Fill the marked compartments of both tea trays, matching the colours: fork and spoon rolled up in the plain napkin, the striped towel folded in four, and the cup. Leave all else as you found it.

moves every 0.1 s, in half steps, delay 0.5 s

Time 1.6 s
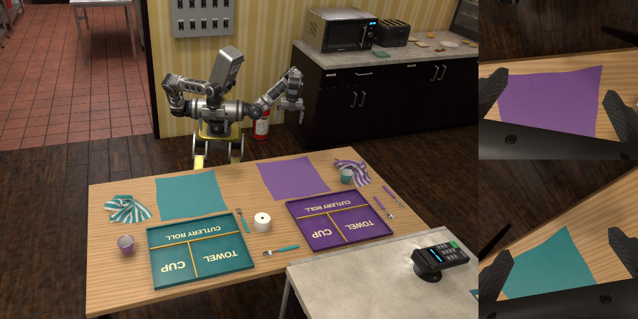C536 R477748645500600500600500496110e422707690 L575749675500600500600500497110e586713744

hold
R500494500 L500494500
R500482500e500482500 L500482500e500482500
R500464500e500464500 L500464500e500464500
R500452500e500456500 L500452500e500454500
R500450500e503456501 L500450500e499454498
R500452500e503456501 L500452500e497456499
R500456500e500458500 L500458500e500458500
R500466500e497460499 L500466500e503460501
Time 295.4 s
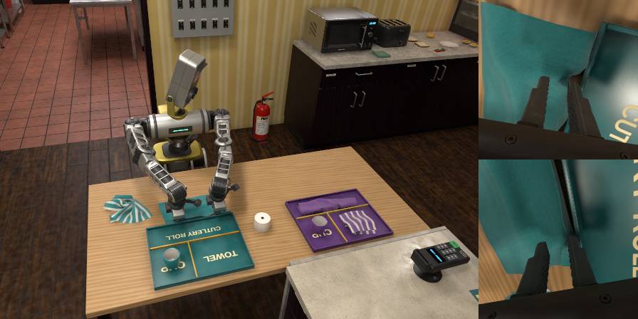C536 R443792537490593535527536411023e406740576 L484791549490593534527536411022e491744603

hold
R500496500497500499500 L502496499497500499500
R500490500495500498500 L502490499495500498500
R502480499492500498500 L500482500493500499500
R502474499489500497500 L497476499490500499500
R495468498486500496500 L495474503486500496500
R488466502486500496509 L489476509486500496513
R474464507488500495500e438448500 L477486520486500496500
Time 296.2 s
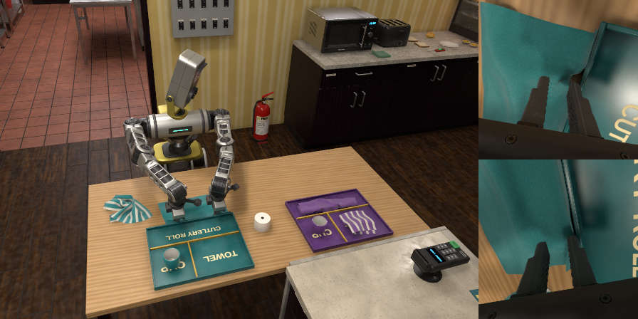C536 R443790537490594532527534410023e403738575 L484790549491594532527533410022e496743603

R462462510489500497508e429452503 L467494532485500497519
R451460511489500497500e423458506 L459502541485500497500
R448460513491500496508 L455504546486500496512
R444460515491500496500 L453506547486500496500e529492516
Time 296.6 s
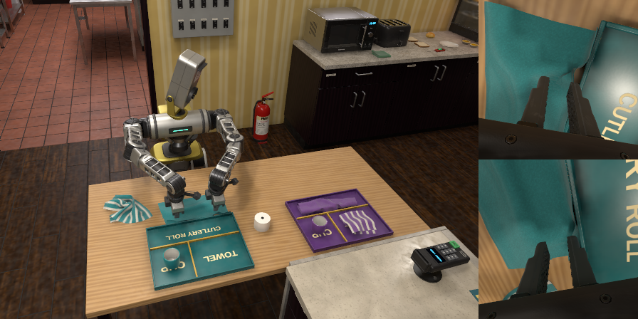C536 R442784537492597524528525407032e395731574 L482785550493597524528525407028e506739606

R444460515490500499500 L455504546486500496500e520488512
R448460513492500498500 L458504544487500498500e514490508
R454466512492500498510 L460506539489502497515
R465476508495500498500 L470504528492500498500
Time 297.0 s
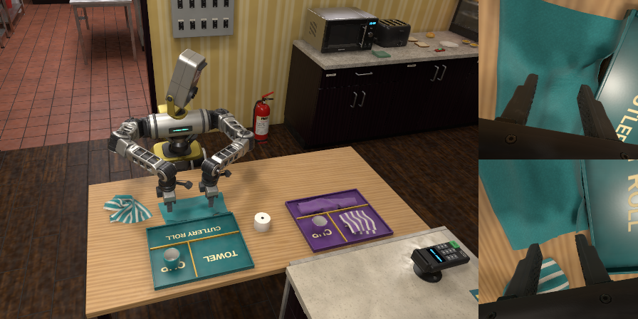C536 R432776539495599516528516405048e378721576 L474785558497599513529513405059e517738610

R478484506497500499500 L481502520495500498500
R490492503 L493502508
hold
hold
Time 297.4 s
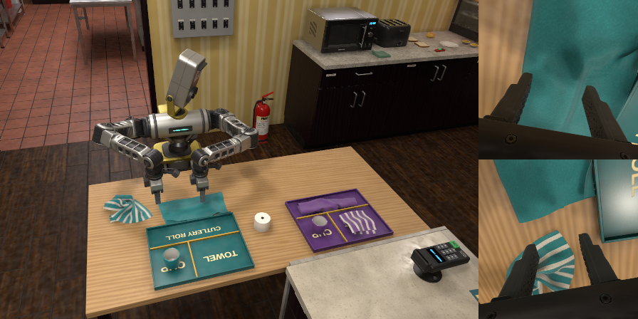C536 R420767543498600508529508405058e364715580 L464786568500600502529502404074e520736612

hold
L500506500
L500512500
L500524500
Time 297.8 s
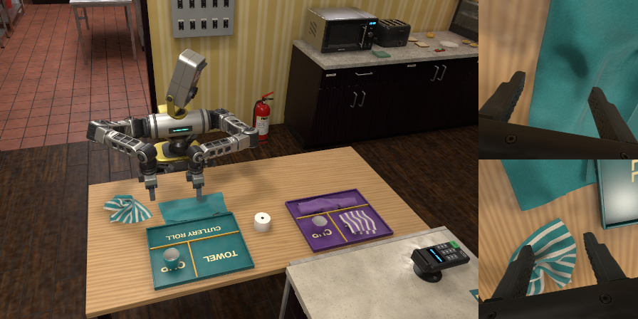C536 R418765543498600507529507404058e360715581 L462787570500600500529500404074e520736612

L498532501
L498536501
L500534500
L500528500
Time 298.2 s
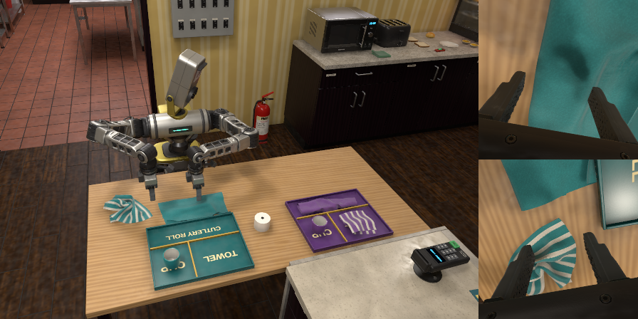C536 R418765543498600507529507404058e361715581 L462788570500600500529500404074e520736612

L500520500
L500512500
L500508500
hold
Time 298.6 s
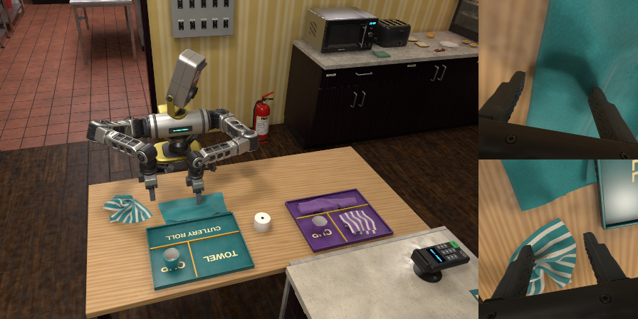C536 R418765543498600507529507404058e361715581 L462796570500600500529500404074e521740612

hold
hold
hold
L500500500501500502496
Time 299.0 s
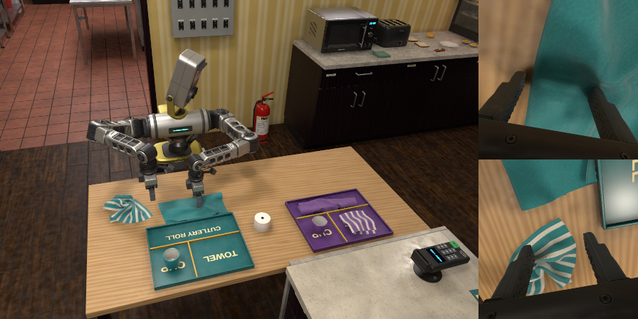C536 R418765543498600507529507404058e361715581 L462798570500600500529500404074e521742611

hold
L500500500500500500496
hold
L500500500500500500496
hold
L500500500500500500496
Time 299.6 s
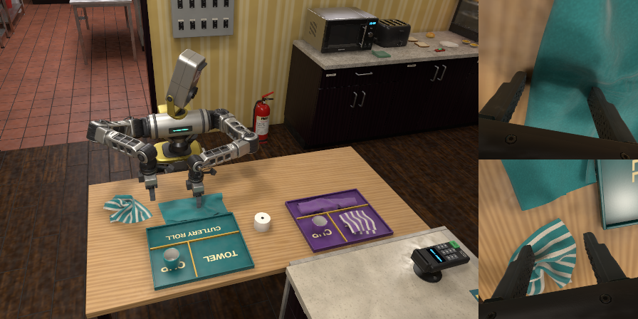C536 R418765543498600507529507404058e361715581 L462798570500600500529500404070e521742612

hold
L500500500500500500497
hold
hold
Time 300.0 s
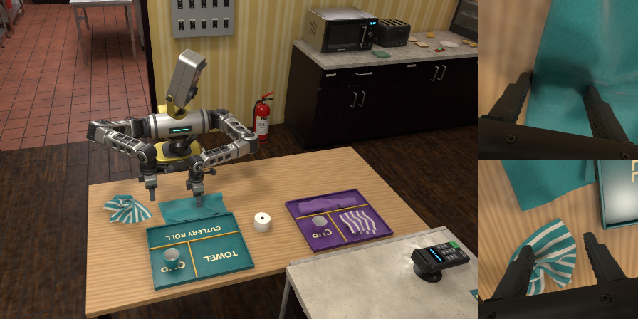C536 R418765543498600507529507404058e361715581 L462798570500600500529500404062e521742612

hold
L500502500500500500496
hold
L500500500500500500496
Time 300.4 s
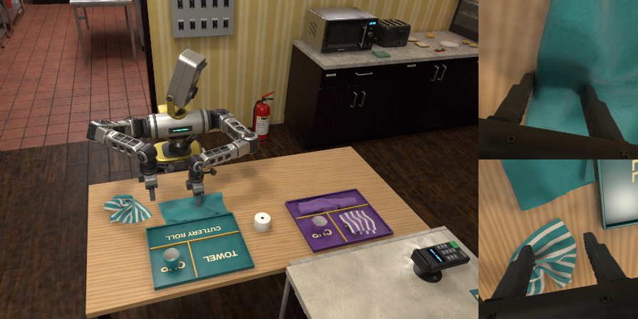C536 R418765543498600507529507404058e361715581 L462798570500600500529500404055e521742612

hold
hold
hold
L500500500500500500496
hold
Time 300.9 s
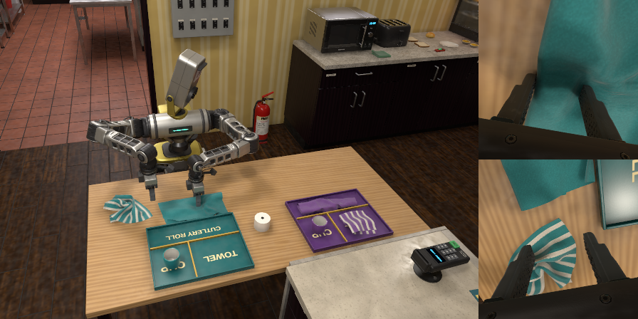C536 R418765543498600507529507404058e361715581 L462798570500600500529500404047e521742612

L500500500500500500496
hold
L500500500500500500497
hold
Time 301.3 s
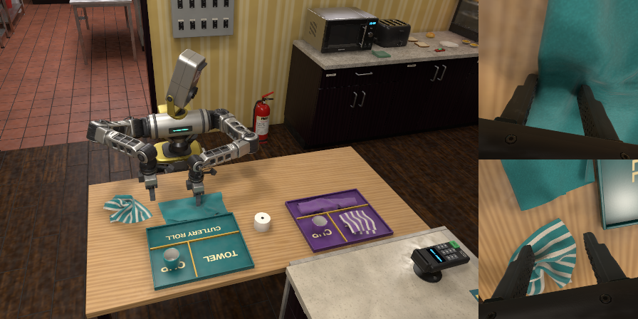C536 R418765543498600507529507404058e361715581 L462798570500600500529500404043e521742612

hold
hold
L500500500500500500496
hold
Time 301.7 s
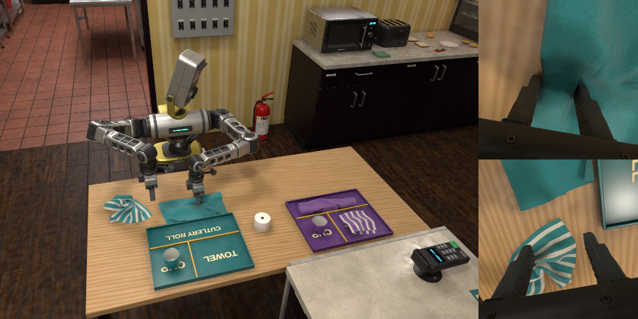C536 R418765543498600507529507404058e361715581 L462798570500600500529500404036e521742612

L500500500500500500496
hold
hold
hold
L500500500500500500496
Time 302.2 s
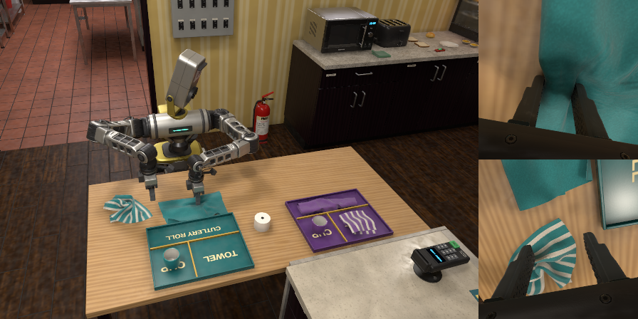C536 R418765543498600507529507404058e361715581 L462798570500600500529500404030e521742612

hold
L500500500500500500496
hold
hold
hold
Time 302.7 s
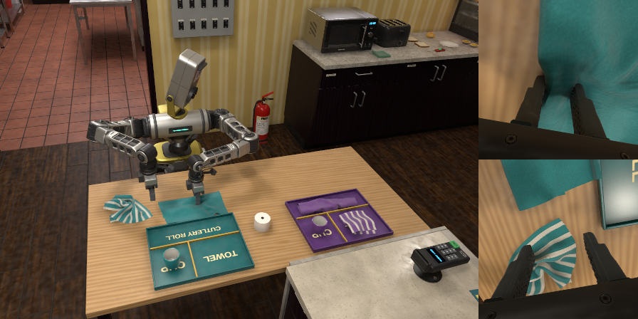C536 R418765543498600507529507404058e361715581 L462798570500600500529500404029e521742612

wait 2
L500496500
L500490500499500498500
L500482500496500497500
L500476500495500498500
L503470496489500497500
L503468494483500494500e504470507
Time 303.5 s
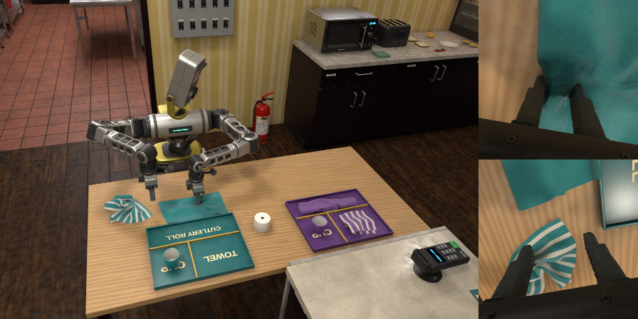C536 R418765543498600507529507404058e361715581 L462798570500600500529500404029e521742612

L502468492475500493500e509466511
L502470492470500492500
L502470492467500491500
L501468490469500490500
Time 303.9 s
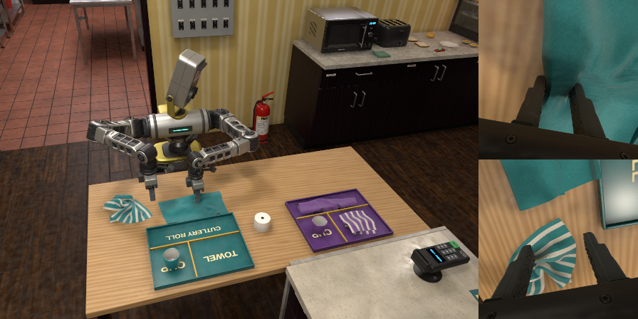C536 R418765543498600507529507404058e361715581 L462793570502600495529495404029e521739612

L503468489469500490500
L503470489467500491500
L503474489467500491500
L503476489467500491500
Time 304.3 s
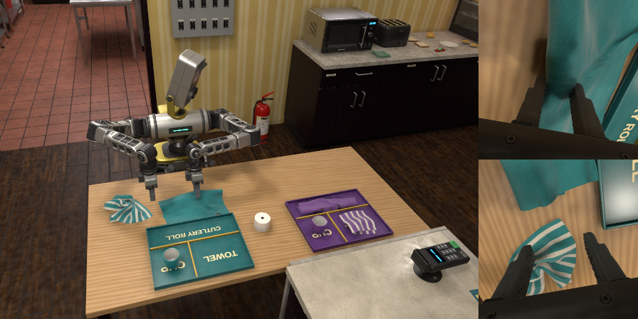C536 R418765543498600507529507404058e361715581 L463786568508596474528473408029e523732614

L504480486467500491500
L504480486469500490500
L504480486469500490500
L505480488467500491500
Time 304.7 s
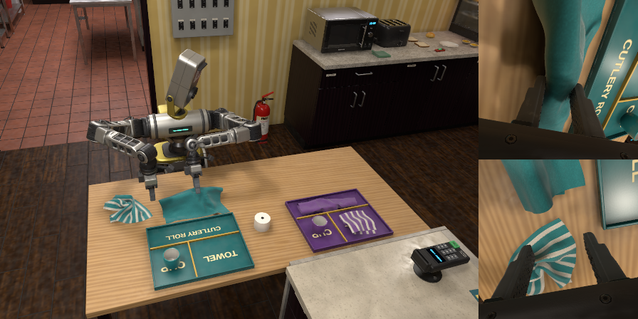C536 R418765543498600507529507404058e361715581 L463780566515586452525450417029e523728616

L505480488467500491500e491486500
L505480488469500490500e487486498
L503480489469500490500e485494494
L503482489467500491500e487496493
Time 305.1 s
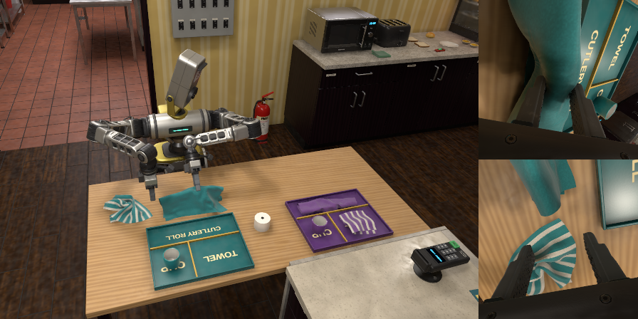C536 R418765543498600507529507404058e361715581 L464775562522569431520427434029e522725616

L503484489467500491500e484498493
L503484489467500491500e481500490
L503486489467500491500
L503488489467500491500
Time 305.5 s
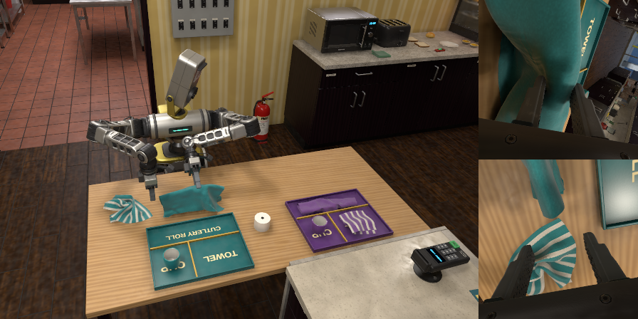C536 R418765543498600507529507404058e361714581 L465771560526548416514412454029e520723616

L500490491470500492500
L501490493473500492500
L502492495478500494500
L503494496486500496500
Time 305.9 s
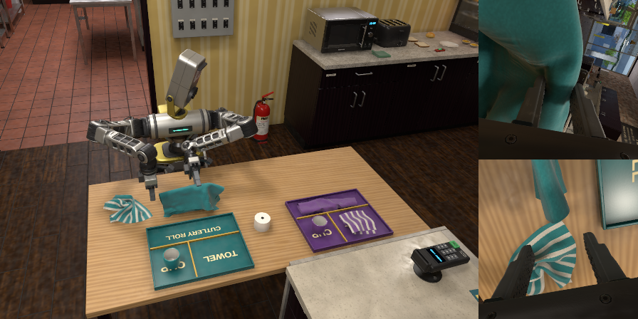C536 R418765543498600507529507404058e361714581 L466768558528527408508404474029e516723614

L502498499494500497500
hold
L500500500500500500500
hold
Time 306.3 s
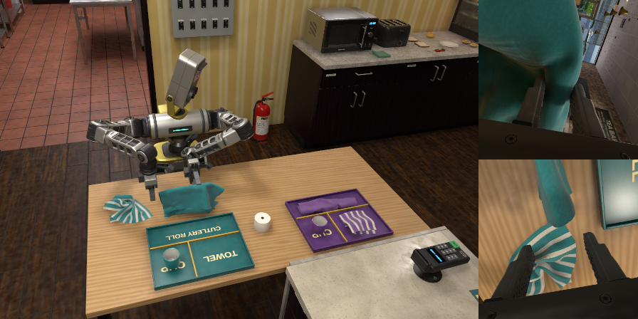C536 R418765543498600507529507404058e361714581 L466766556529507404502400494029e512725611

hold
hold
hold
hold
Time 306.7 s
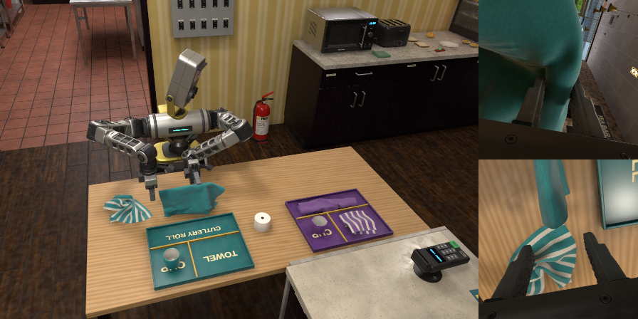C536 R418765543498600507529507404058e361714581 L466765556529503404501400497029e511725611

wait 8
R505492502
R514484504
R525470507
R531460510
R539458512497500499500
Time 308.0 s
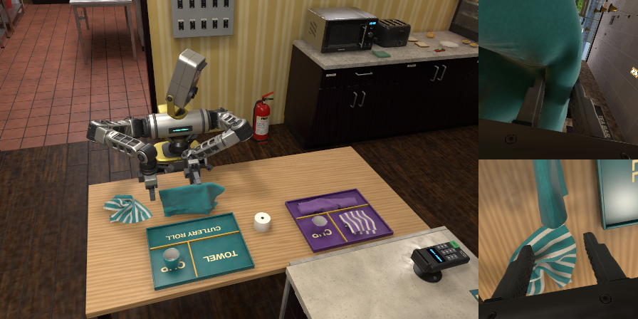C536 R418765543498600507529507404058e361714581 L466765556529504404501400496029e511725611

R546462513
R556472514
R564484517
R568492519
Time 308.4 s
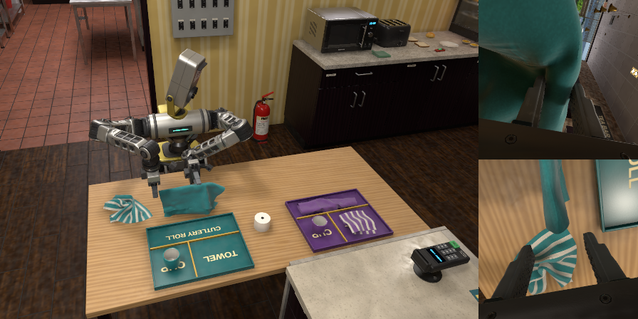C536 R423759544498600507529507404058e365712581 L466765556529504404501400496029e511725611

R569496521e560492505
R565502518
R559506515
R544512510
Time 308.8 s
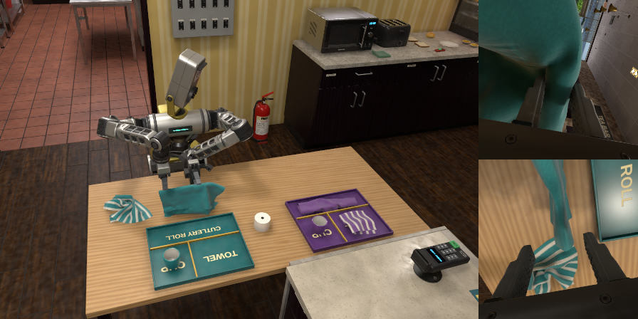C536 R436753548498600506529506404058e375709582 L466765556529504404501400496029e511725611

R531516506
R518514504
R511510503
R504506503
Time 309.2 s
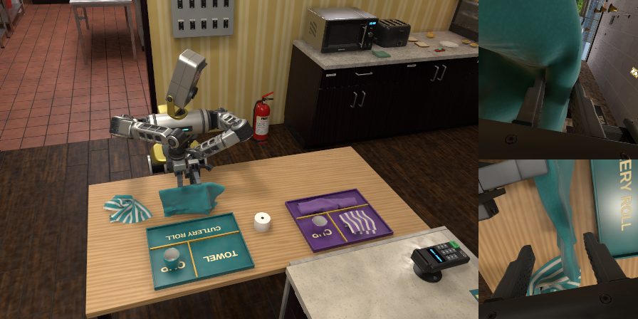C536 R449753552498600506529506404058e387709583 L466765556529504404501400497029e511725611

hold
hold
hold
R500504500
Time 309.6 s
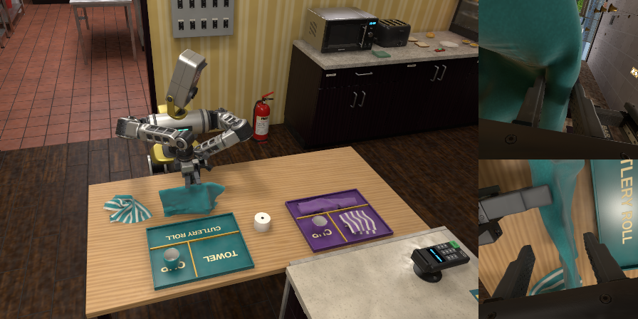C536 R453756553498600506529506404058e391710582 L466765556529504404501400496029e511725611

R500510500
R500520500
R500526500
R500532500
R500534500502500499500
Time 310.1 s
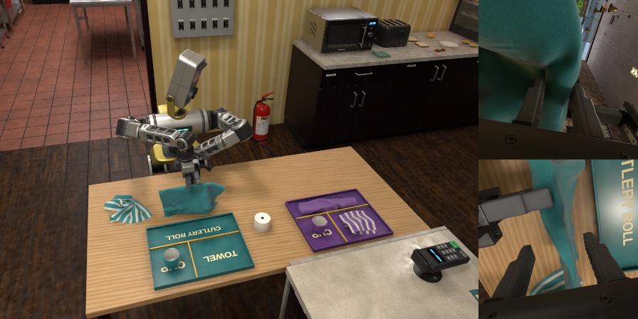C536 R453757553498600506529506404058e391710582 L466765556529504404501400496029e511725611

R500534500
R500528500
R500520500
R500514500
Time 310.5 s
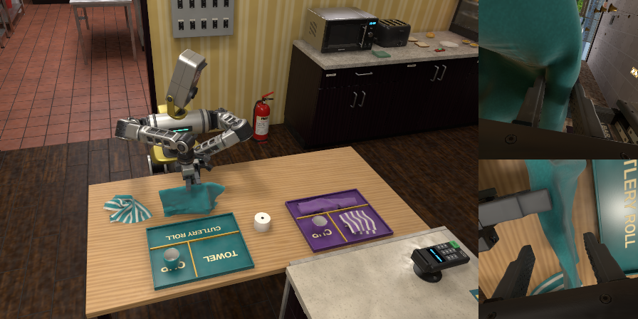C536 R453762553498600506529506404058e390712581 L466765556529504404501400496029e511725611

hold
hold
hold
hold
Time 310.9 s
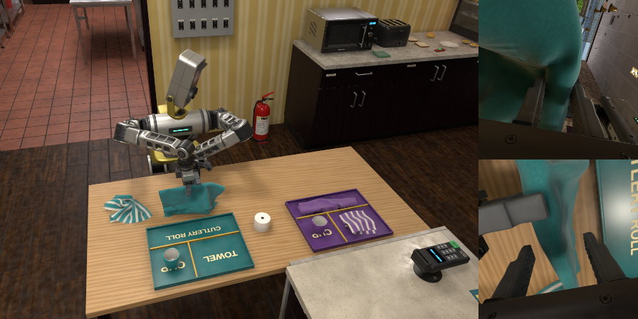C536 R453768553498600507529507404058e389715579 L466765556529504404501400496029e511725611

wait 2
R500500500501500502495
hold
R500500500500500500496
R500500500
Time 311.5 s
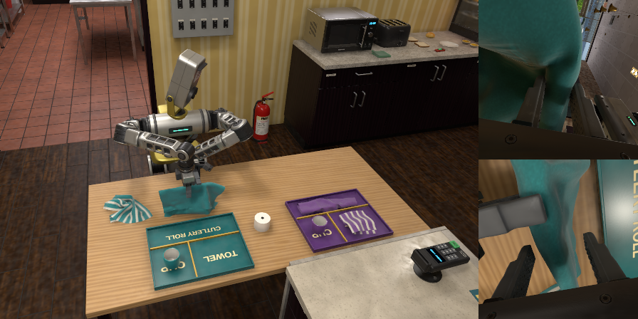C536 R453769553498600507529507404058e389715579 L466765556529504404501400496029e511725611

R500500500500500500495
hold
R500500500500500500495
hold
R500500500500500500495
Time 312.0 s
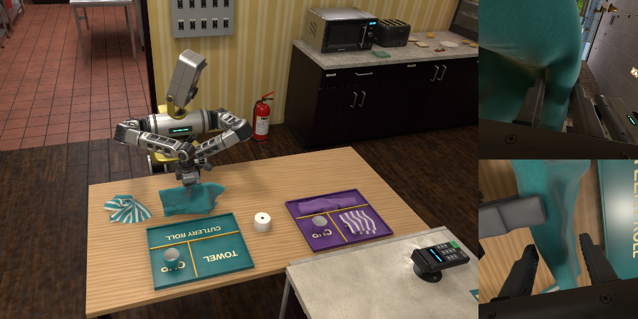C536 R453769553498600507529507404049e389715579 L466765556529504404501400496029e511725611

hold
R500500500500500500495
hold
R500500500500500500495
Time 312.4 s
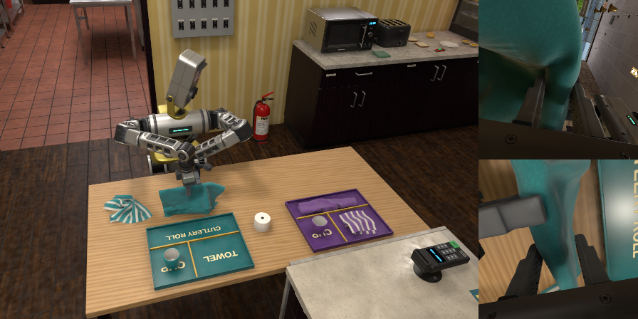C536 R453769553498600507529507404039e389715579 L466765556529504404501400496029e511725611

hold
R500500500500500500495
hold
hold
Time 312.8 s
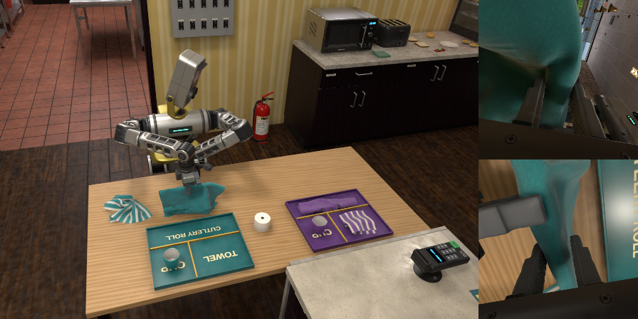C536 R453769553498600507529507404029e389715579 L466765556529504404501400496029e511725611

hold
R500500500500500500495
hold
R500500500500500500496
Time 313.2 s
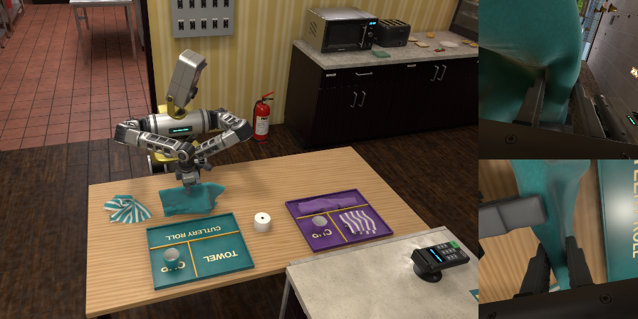C536 R453769553498600507529507404019e389715579 L466765556529504404501400496029e511725611

hold
R500500500500500500497
hold
hold
hold
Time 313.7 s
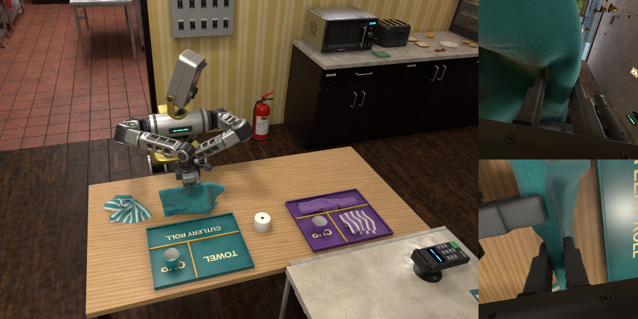C536 R453769553498600507529507405011e389715579 L466765556529504404501400497029e511725611

hold
hold
L500500500500500500523
hold
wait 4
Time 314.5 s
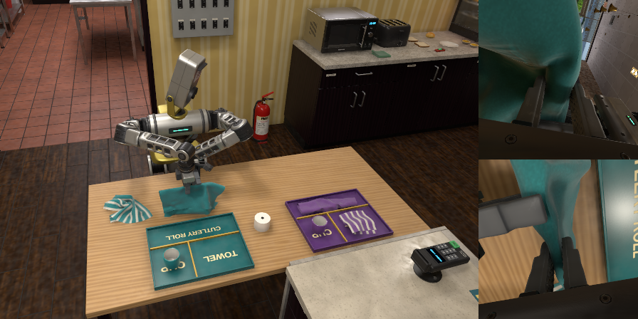C536 R453769553498600507529507405011e389715579 L466765556529504404501400497029e512725611

hold
hold
hold
hold
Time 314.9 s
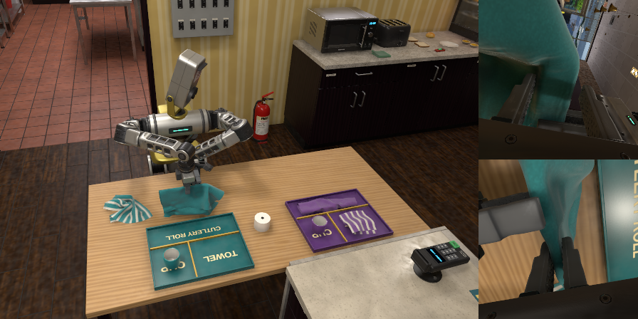C536 R453769553498600507529507405011e389715579 L466765556529504404501400496052e512725611

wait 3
L501500506
L501500513503500501500
L501500522e499492503
L501500531505500502500
L503500535508500502500
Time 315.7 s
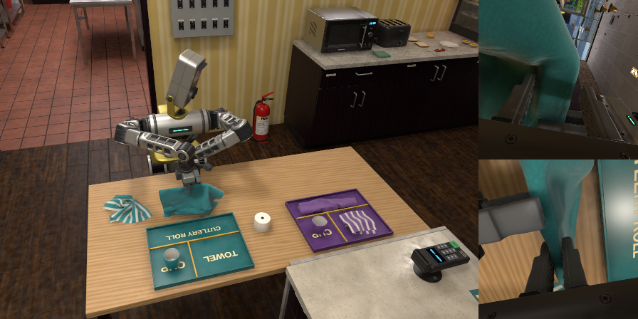C536 R453769553498600507529507405011e389715579 L466765556529504404501400496052e512725611

L510500534511498503500
L521498529519498505500
L530498525525500507500
L535498522528500509500
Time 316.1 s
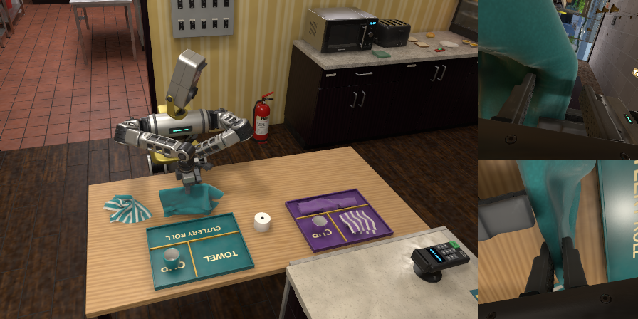C536 R453769553498600507529507405011e389715579 L466765559529505404501400495052e512724612

L537498521531500510500
L538498522533500509500e562482553
L540498523533500509500e557484557
L541496525533500509500
